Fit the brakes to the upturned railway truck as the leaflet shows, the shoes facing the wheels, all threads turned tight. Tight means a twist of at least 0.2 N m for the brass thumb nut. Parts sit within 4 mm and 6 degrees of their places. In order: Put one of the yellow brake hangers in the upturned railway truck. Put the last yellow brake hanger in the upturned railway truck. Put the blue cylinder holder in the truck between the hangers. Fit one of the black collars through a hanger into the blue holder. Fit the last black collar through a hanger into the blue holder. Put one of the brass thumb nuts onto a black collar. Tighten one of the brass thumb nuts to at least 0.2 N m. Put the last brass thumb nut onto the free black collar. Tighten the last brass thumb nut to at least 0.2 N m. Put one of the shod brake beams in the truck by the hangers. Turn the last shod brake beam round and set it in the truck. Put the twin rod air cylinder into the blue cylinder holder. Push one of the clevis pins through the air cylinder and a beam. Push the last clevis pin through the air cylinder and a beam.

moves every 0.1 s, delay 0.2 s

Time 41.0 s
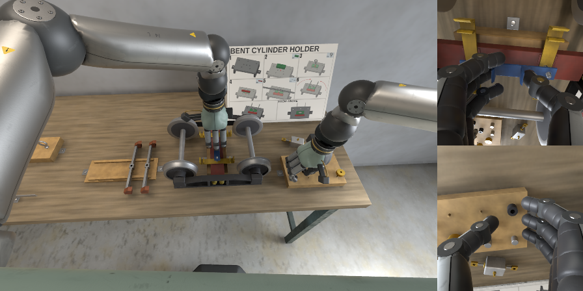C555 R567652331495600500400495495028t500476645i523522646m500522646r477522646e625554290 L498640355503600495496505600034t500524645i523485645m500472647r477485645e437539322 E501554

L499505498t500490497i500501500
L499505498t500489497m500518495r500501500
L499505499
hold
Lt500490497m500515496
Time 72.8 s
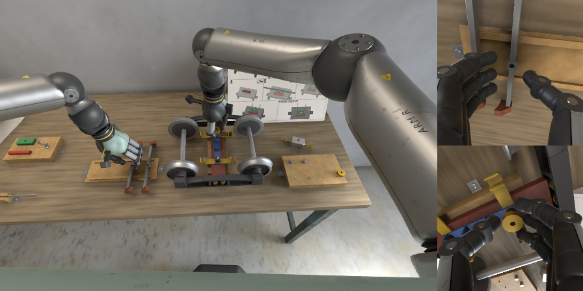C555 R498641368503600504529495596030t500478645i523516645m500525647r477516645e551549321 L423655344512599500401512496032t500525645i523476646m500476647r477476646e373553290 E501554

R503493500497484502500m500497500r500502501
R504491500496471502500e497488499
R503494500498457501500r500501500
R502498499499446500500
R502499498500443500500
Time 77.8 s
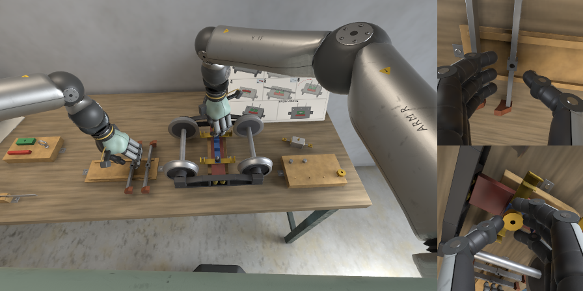C555 R498641369500600500549500413020t500484644i523512645m500522647r477511644e550546320 L423654344512599500401512496032t500525645i523476646m500476647r477476646e373552290 E501554

R502500498499558501500e497501500
R501500498500558501500e498504499
R501500498500558500500e498504500 Le502502503
R501499498500558500500e498504501
R500500498500558501500e498504500
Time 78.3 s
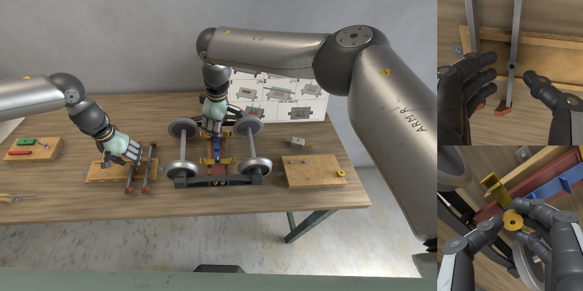C555 R498641369500600500446500416020t500484644i523512645m500522647r477511644e550546321 L423654344512599500401512496032t500525645i523476646m500476647r477476646e373552290 E501554

R500500497500558501500e498501500
R500500497499558501500e496501499
R499500498499558501500e496502500
R499500498500558501500e498501500
R499500498500558501500e498500500
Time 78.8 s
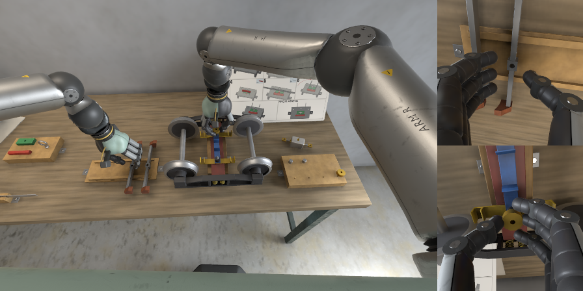C555 R499641368500600500400500508020t500484644i523512645m500521647r477511644e551547321 L423654344512599500401512496032t500525645i523476646m500476647r477476646e373552290 E501554

R500500498500557501500e497502499 Le500502503
R500500499500557500500e496503500
R499500499500558500500t500507498m500492498
R499500499500559501500t500501500m500498500e498510500
R500500499500551501500t500499500m500501500
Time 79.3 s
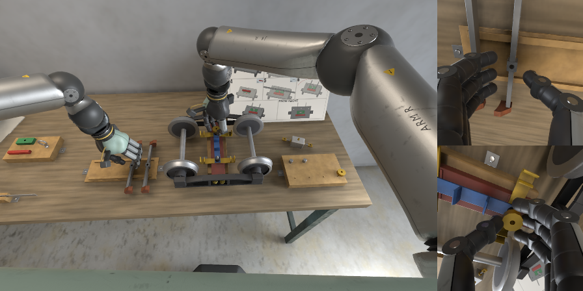C555 R499641368500600500460500592020t500483644i523512645m500521647r477511644e551546321 L423654344512599500401512496032t500525645i523476646m500476647r477476646e373552290 E501554

R500500500500529501500i500501500r500501500
Rt500499500i500502500m500501500r500502500
R501499499i500502500m500501500r500502500
Rt500497499i500504500m500504500r500504500
Rt500493499i500508501m500505499r500509501
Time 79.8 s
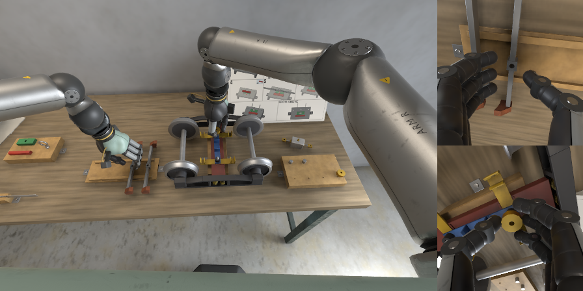C555 R498642368500600500529500596024t500481645i523512645m500522647r477512644e552551321 L423655344512599500401512496032t500525645i523476646m500476647r477476646e374552290 E501554

Rt500493499i500509501m500503499r500509501
Rt500496500i500507501m500500499r500507501
Rr500504501
R501495499500492500500i500502501m500498500r500503501e495492500
R502490499500480500500e495483499
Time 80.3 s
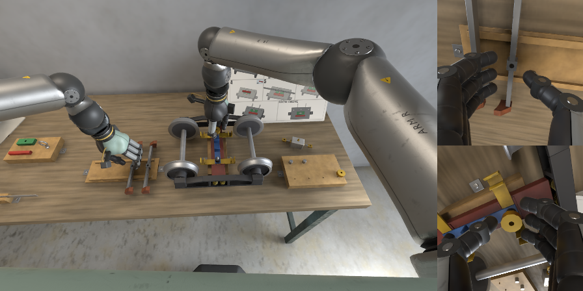C555 R498642368500600500529500596034t500475644i523521646m500526646r477521645e552551321 L423655344512599500401512496032t500525645i523476646m500476647r477476646e374552290 E501554

R502491498500465499500
R502496498500451499500
R502499498500444500500
R501499499501442500500
R501499499501443500500
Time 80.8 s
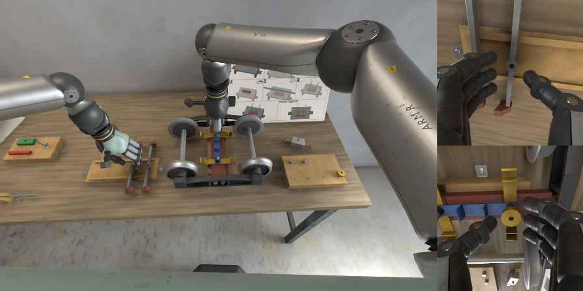C555 R499639368501600500480500598032t500474644i523524647m500524646r477524646e551544321 L423655344512599500401512496032t500525645i523476646m500476647r477476646e374552290 E501554

R501499499500444500500
R502499499500443500500
R502498499500443500500e490485496
R501499499500442500500
R501499499501442500500
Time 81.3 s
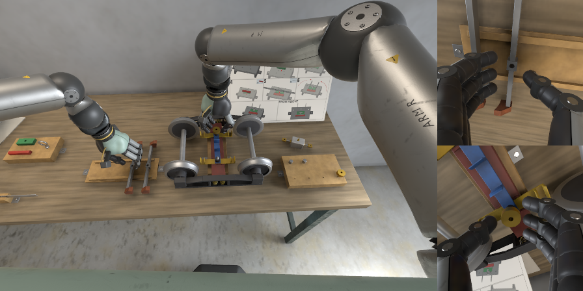C555 R499639368500600500404500530032t500474644i523524647m500524646r477524646e549538320 L423655344512599500401512496032t500525645i523476646m500476647r477476646e374552290 E501554

R501499499501443500500
R501499499501444500500e492496498
R501499499500444500500e495503500
R501499499500444500500e497503500
R500499499501443500500e497503500
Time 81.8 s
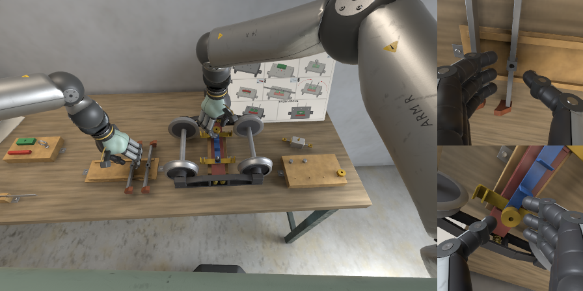C555 R498639368500600500429500430032t500474644i523524647m500524646r477524646e546530318 L423654344512599500401512496032t500525645i523476646m500476647r477476646e374552290 E501554

R500499499501442500500e497503500
R501499499501442500500e497504501
R501499499501442500500e497504501
R500499498501442500500e497505501
R500499498501442500500e497503500
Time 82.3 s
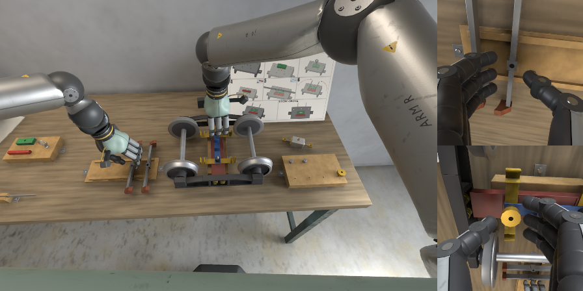C555 R498639369500600500528500404032t500474644i523524647m500524646r477524646e546531318 L423654344512599500401512496032t500525645i523476646m500476647r477476646e374552290 E501554

R501499498500443500500e496503500
R501499498500442499500e496501499
R501499498501442500500e496501500
R501499498501442500500e498504501
R501499498501442500500e497502500
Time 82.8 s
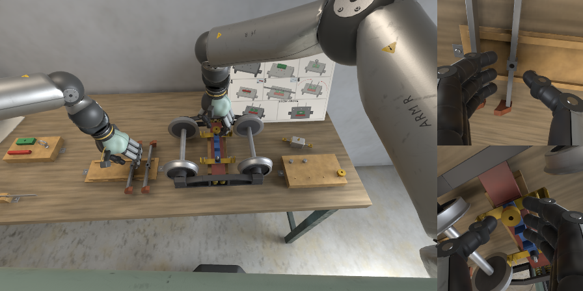C555 R498639368500600500600500491032t500474644i523524647m500524646r477524646e545531317 L423654344512599500401512496032t500525645i523476646m500476647r477476646e374552290 E501554

R502501498500442500500
R502502498500449500500t500503500i500496500m500497500r500497500
R501505498500460500500t500506500i500495500m500495500r500496500
R501505499500476500500t500504500i500495500r500496500
R501503499500490500500t500504500i500495500m500499500r500496500
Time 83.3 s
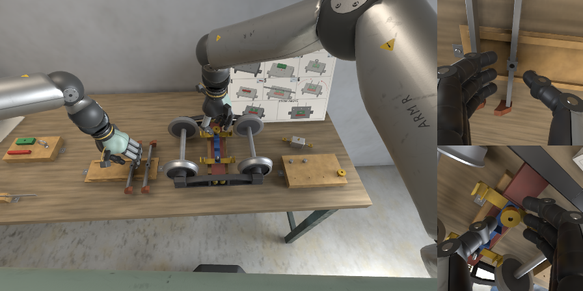C555 R498639368500600500566500575031t500475644i523523647m500524646r477523646e543528316 L423654344512599500401512496032t500525645i523476646m500476647r477476646e373552290 E501554

Rt500504500i500496500m500501500r500496500
Rt500499500i500497500r500496500
R502499498t500504499i500497499m500496499r500499500
Rt500516494i500492497m500489497r500494498
Rt500527487i500487494m500484495r500488495
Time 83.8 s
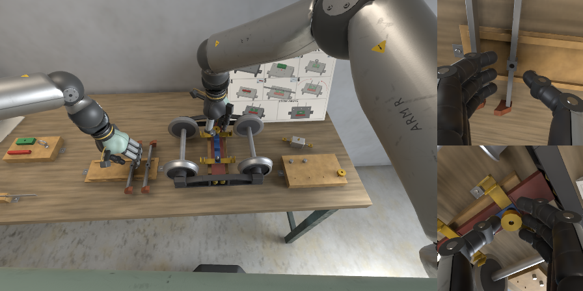C555 R498641368500600500548500588025t500479645i523516647m500523647r477517646e542528316 L423654344512599500401512496032t500525645i523476646m500476647r477476646e374552290 E501554

Rt500527486i500487495m500483494r500487495
R502499500501504500500t500524488m500481494
R502499502501524500500t500521490i500497499r500497499e506514505
R502499502500546501500t500518492i500501501r500501501
R503499502500557501500t500515494i500503502m500480495r500503502
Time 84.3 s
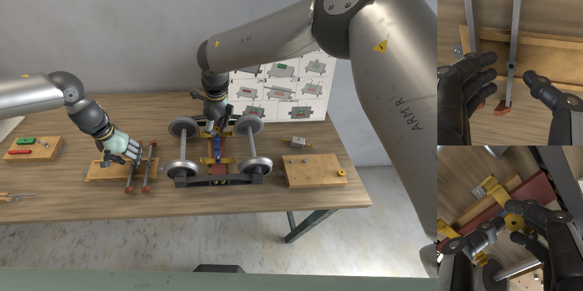C554 R498641368500600500550500587021t500485643i523502641m500524647r477505642e542528316 L424654344512599500401512496032t500525645i523476646m500476647r477476646e374552291 E501554

R503499502500559500500t500513495i500503502m500482495r500503502
R503499501499560500500t500512495i500503501m500483495r500503501
R503500500499559501500t500511495i500503501m500487496r500503501
R503500500500559501500t500509496i500504501m500488497r500504501
R503500500500559500500t500508497m500487496
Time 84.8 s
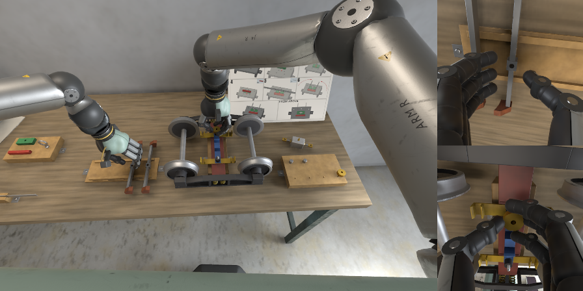C555 R497641368500600500600500508021t500484644i523504643m500523647r477507643e547537319 L424654344512599500401512496032t500525645i523476646m500476647r477476646e374552290 E501554

R503500499499559500500i500502501
R503500499499558501500t500510496m500487496
R502500499500558501500t500511495i500499500m500487496r500499500e501511501
R502500498500558500500t500512495m500486496e497504500
R502499498499557500500e497502501
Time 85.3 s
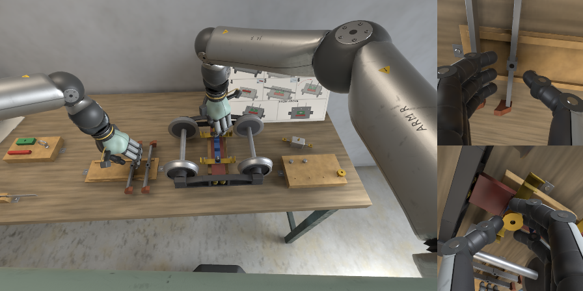C555 R498641369500600500553500415021t500483644i523508644m500522647r477510644e550546320 L423654344512599500401512496032t500525645i523476646m500476647r477476646e374552290 E501554

R502500497499558501500i500499500e497501499
R501500497500558501500e498501499
R501500497500558500500t500511496
R501499497499558500500e497504501
R500499497499558501500e496500500
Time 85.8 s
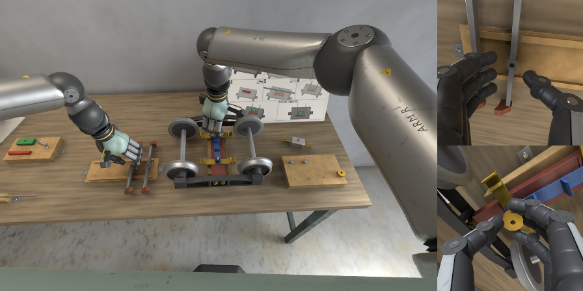C555 R499641369500600500450500414021t500484644i523507644m500522647r477509644e551545320 L423654344512599500401512496032t500525645i523476646m500476647r477476646e373552290 E501554

R500500497500558501500t500510496e498501500
R500500497500558501500e499503500
R500499497500558501500i500501500e498501499
R499499498500558501500t500509497m500487496r500501500e497500500
R499500498500558501500e497501500 Le501501503
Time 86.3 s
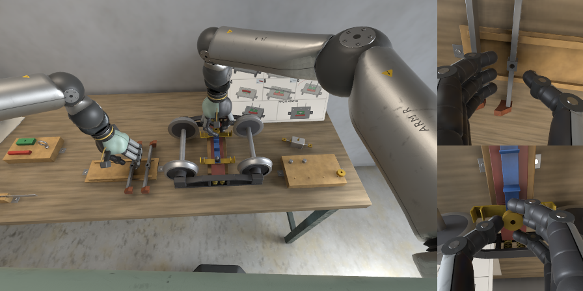C555 R499641368500600500400500504021t500483644i523506644m500522647r477509644e551547321 L423654344512599500401512496032t500525645i523476646m500476647r477476646e373552290 E501554

R499500499500558501500e497502500
R499500498499557501500e495501499
R500499499499558501500t500508497m500491497
R500499499500558501500t500503499m500497499e497509500
R500500499500554500500t500500499m500501500 Le501501502
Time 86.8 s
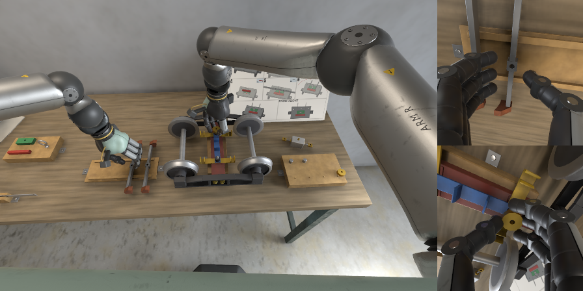C555 R499641368500600500457500590020t500483644i523507644m500521647r477510644e551546321 L423654344512599500401512496032t500525645i523476646m500476647r477476646e373552290 E501554

R501500499500534500500t500499500i500501500r500501500e497507501
R501500499500513500500i500502500m500501500
Rt500499500m500501500r500502500
Rt500498500i500504500m500503500r500504500
Rt500494500i500510501m500505500r500509501
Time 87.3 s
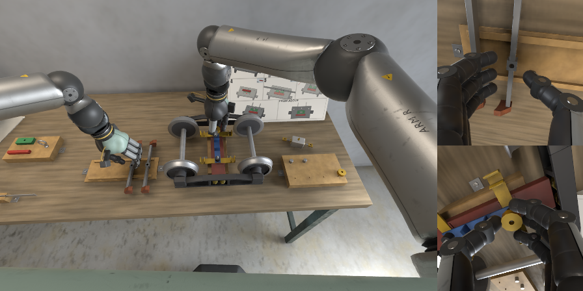C555 R498641368500600500529500596024t500481645i523508644m500522647r477511644e552549321 L423654344512599500401512496032t500525645i523476646m500476647r477476646e373552290 E501554

Rt500493500i500512502m500503500r500510502
Rt500496500i500511502m500501500r500508502
R502499498m500499499r500505501
Ri500504501m500498500r500503501
hold
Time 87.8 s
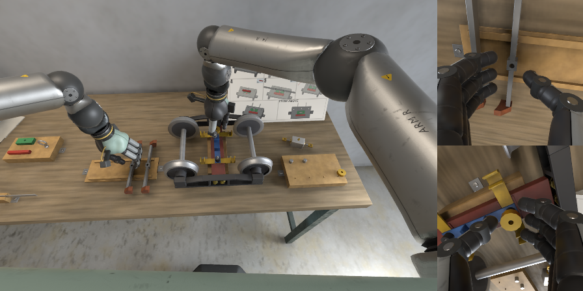C555 R498641368500600500529500596034t500475645i523520646m500526647r477521646e552549321 L423654344512599500401512496032t500525645i523476646m500476647r477476646e373552290 E501554

hold
R501495498500489500500
R500491499500475500500
R500492499501460500500e493480498
R501497498501448500500e494478498
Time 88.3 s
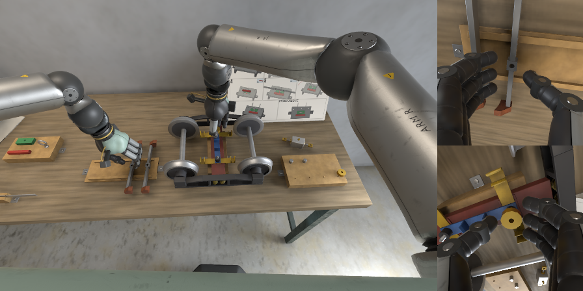C555 R499640368500600500517500599032t500475645i523523647m500524647r477523647e552549321 L423654344512599500401512496032t500525645i523476646m500476647r477476646e373552290 E501554

R502498498500444500500
R502499498500444500500
R502500499500444500500
R502499500501443499500
R502498499501442499500
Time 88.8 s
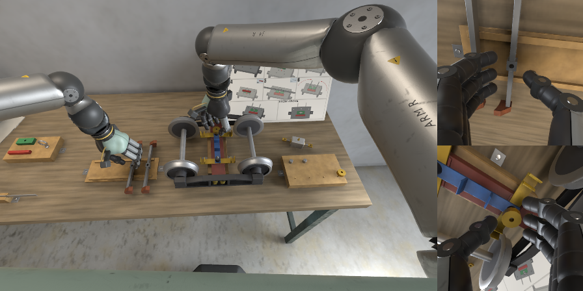C555 R499639368500600500429500570032t500475645i523523647m500524647r477523647e550540320 L423654344512599500401512496032t500525645i523476646m500476647r477476646e373552290 E501554

R502499498500442500500
R501499499500442500500
R501499500501442500500
R501499499501443500500e492495498
R501499499500445500500e495500499
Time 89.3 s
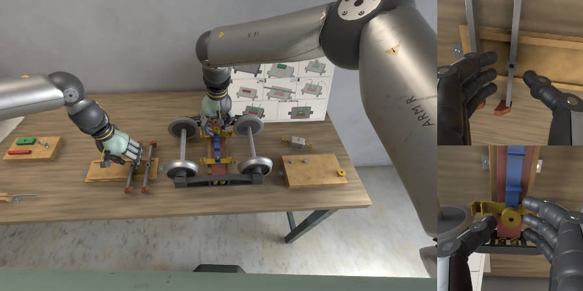C555 R499639368500600500405500470032t500475645i523523647m500524647r477523647e547533318 L423654344512599500401512496032t500525645i523476646m500476647r477476646e373552290 E501554

R501499499500445500500e496502500
R501499500501445500500e497502500
R501499499501444500500e497505501
R501499498501443500500e496502500
R500499499501443500500e496503500
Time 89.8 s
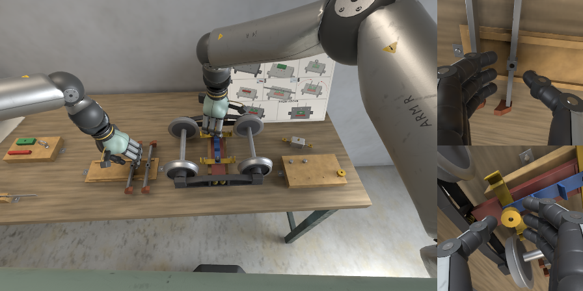C555 R499639369500600500479500402032t500475645i523523647m500524647r477523647e546531318 L423654344512599500401512496032t500525645i523476646m500476647r477476646e373552290 E501554

R500499499501442500500e496505501
R501499498500442500500e496502500
R501499498500442500500e497503500
R501499498501442500500e497505501
R501499498501443500500e497504501
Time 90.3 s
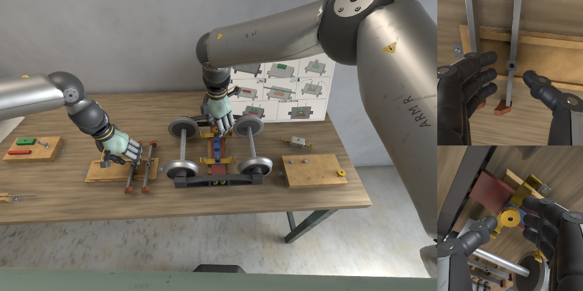C555 R498639368500600500577500436032t500475645i523523647m500524647r477523647e545531318 L423654344512599500401512496032t500525645i523476646m500476647r477476646e373552290 E501554

R501499498501443500500e496501500
R501500498501442500500e496502500
R501500498501441500500e497502500
R501500498500442500500i500499500m500499500r500499500
R502502499500451500500t500504500i500496500m500495500r500496500e492498498
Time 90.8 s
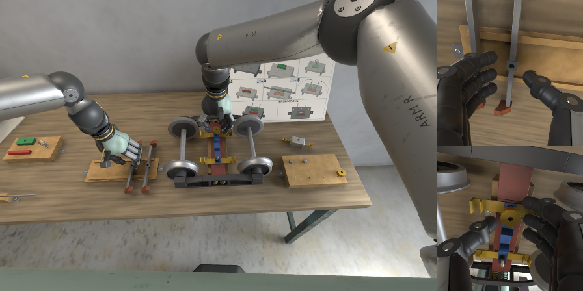C555 R498639368500600500593500537032t500475645i523523647m500524647r477523647e545531318 L423654344512599500401512496032t500525645i523476646m500476647r477476646e373552290 E501554

R502505498500463500500i500495500m500495500r500495500
R502506498500478500500t500504500i500495500m500495500r500495500
Rt500504500i500495500m500499500r500495500
Rt500504500i500496500r500496500
Rt500501500i500499500m500498499r500499500
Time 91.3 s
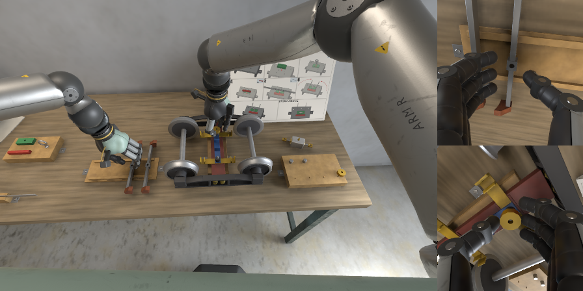C555 R498641368500600500548500588025t500478645i523519647m500521647r477519647e543529317 L423654344512599500401512496032t500525645i523476646m500476647r477476646e373552290 E501554

R501499499501501500500t500512496i500495498m500491497r500495498
R501499499501517500500t500520491i500490496m500485495r500490496
R500499499500540501500t500522490i500490496m500485495r500490496e507518506
R500499500500555501500t500522490i500491497m500482495r500491497
R501499500500558500500t500519491i500495499m500481494
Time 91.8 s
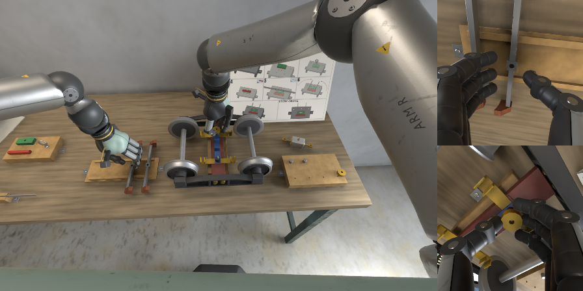C555 R498642368500600500563500578021t500483644i523510644m500521647r477510644e544530317 L423654344512599500401512496032t500525645i523476646m500476647r477476646e374552290 E501554

R502499500500559500500t500517493i500498500r500498500
R502499500500559500500t500514494i500501501m500484495r500501501
R502499499499558501500t500511495i500503501m500485496r500503501
R502499499499558501500t500509497i500504502m500486497r500504502
R502500498500558501500t500507498i500504502m500487497r500504502
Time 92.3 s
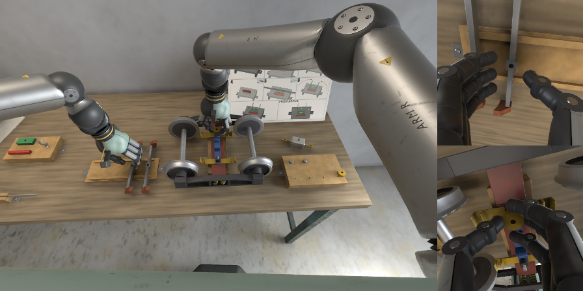C555 R498642368501600500598500481021t500484644i523505643m500522647r477505643e548539320 L424654344512599500401512496032t500525645i523476646m500476647r477476646e374552290 E501554

R502500498500558500500i500503501m500486496r500503501
R501500498499558501500t500507497i500503500m500489497r500503500e497509500
R501500498499558501500t500507498i500503501m500491498r500503501e497504500
R501500498500558500500m500490498e496500500
R501500498500557500500t500508497i500501500m500489497r500500501e496502500
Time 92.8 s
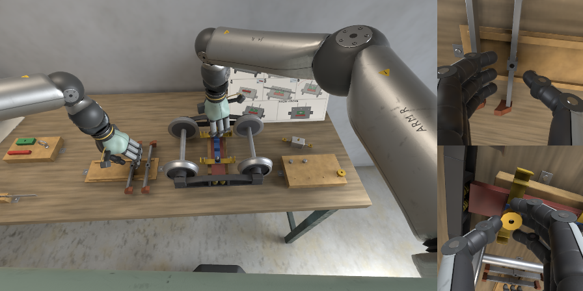C555 R498642368500600500529500404021t500482645i523510644m500521647r477509644e550546320 L423654344512599500401512496032t500525645i523476646m500476647r477476646e373552290 E501554

R501500498500558501500e496503500
R501500498499558501500m500490497e497502501 Le501500502
R501500498499558501500e496504499
R501500498500558500500e497504500
R501500498500557501500r500500499e497501500
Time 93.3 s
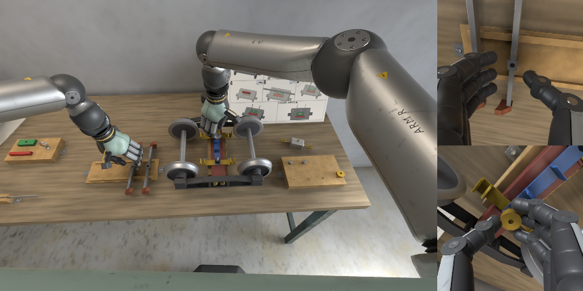C555 R498642369500600500429500430021t500481645i523511645m500520647r477510645e550547321 L423655343512599500401512496032t500525645i523476646m500476647r477476646e373552290 E501554

R501500498500557501500t500510496i500499500e498502500 Le502499503
R501500498499558501500m500489497e497503500
R501499497499558501500t500511496r500499500e498501500
R500499498500558501500t500512496i500498500m500487496e499500500
R501500498500557500500e497502500
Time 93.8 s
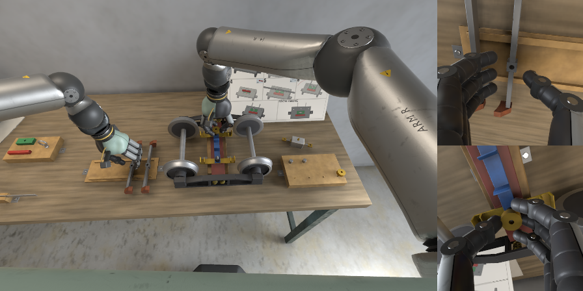C555 R499642368500600500409500540021t500482644i523510645m500521648r477510645e551547321 L423655344512599500401512496032t500525645i523476646m500476647r477476646e373552290 E501554

R501499498500557500500e498504501
R500499498500558501500t500510497m500489497e499504500
R500500498500559501500t500504499m500495499
R501500498499557501500t500500499i500501500m500499500
R501500499499541501500t500499500m500501500r500501500
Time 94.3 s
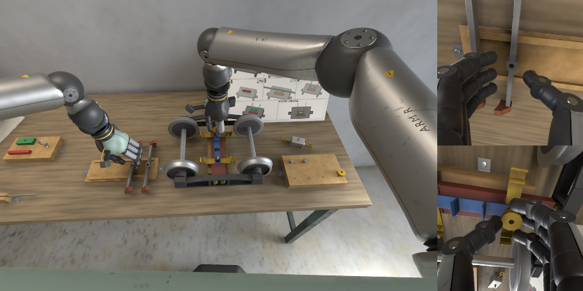C555 R499642368500600501482500598021t500482645i523509645m500521647r477509645e552547321 L423654344512599500401512496032t500525645i523476646m500476647r477476646e373552290 E501554

R501500499500518500500i500502500r500502500
Rt500499500i500502500m500501500
Rt500499500i500503500m500502500r500503500
Rt500494500i500508501m500505500r500508501
Rt500492499i500511501m500504499r500511501
